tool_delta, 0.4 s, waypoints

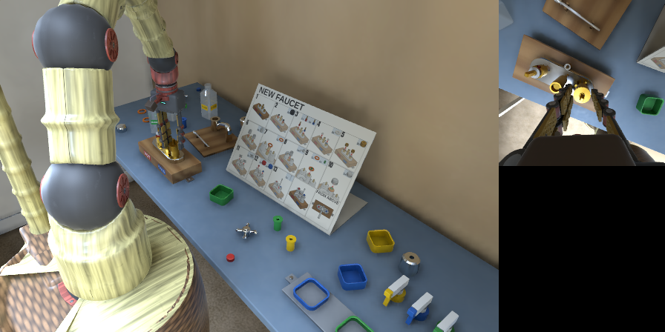R -242 703 1102, 0 100 0, 91 0 -41, 38. Base. Camera 809, 0 59 81, 100 0 0

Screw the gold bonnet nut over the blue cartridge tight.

R500500500500500394500 B500500500
